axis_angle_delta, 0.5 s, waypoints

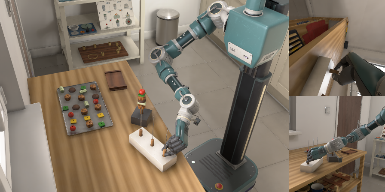R 562 99 830, 79 -20 -59, 25 97 0, 3, tips 15 34 124, 16 58 126, 6 45 62, -10 43 56, -22 42 51. Base. Camera 1153 732 1820, -46 -62 -63, -81 58 2

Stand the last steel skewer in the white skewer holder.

position: 0.0 0.0 -0.2; gripper: 0.4; thumb: 0.0 -0.1 0.0; index: 0.0 0.1 0.0; middle: 0.0 0.0 0.0; ring: 0.0 0.0 0.0; little: 0.0 0.0 0.0
